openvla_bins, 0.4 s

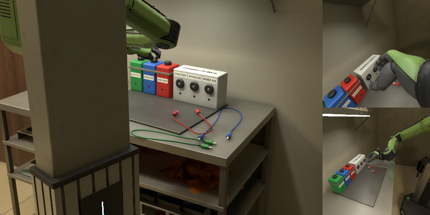R -49 -218 1739, 29 33 90, 95 2 -31, 46, tips 15 16 124, 24 77 125, 7 77 125, -10 40 66. Base. Camera 654, 0 -94 -35

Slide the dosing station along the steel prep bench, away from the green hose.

128 128 128 128 128 128 123 128 128 128 128 128 128 128 128 128 128 128 128 183 125 105
